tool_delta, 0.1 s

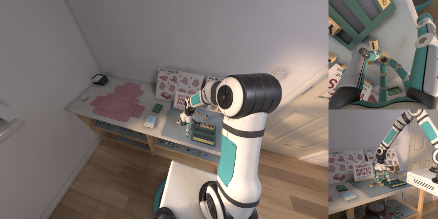R 169 751 452, 0 100 2, -95 0 32, 25, tips 0 -20 147, 102 -33 138, 13 18 147, -11 16 146, -101 -33 139. Base. Camera 827, 0 78 62, 100 0 0

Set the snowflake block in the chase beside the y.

R482471497501496458485t500504498i497501502m496494497r502499499l496499496
